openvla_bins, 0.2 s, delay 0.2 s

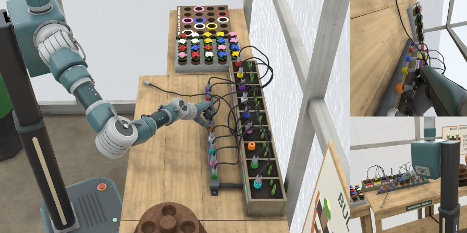R 144 29 1655, 67 61 42, 20 -70 69, 2, tips 14 36 106, 19 61 108, 6 46 63, -10 43 56, -22 42 51. Base. Camera 1192, -3 -74 -67

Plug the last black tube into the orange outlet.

128 131 130 132 129 126 0 128 128 128 128 128 128 128 128 128 128 128 128 128 128 128 128 128 128
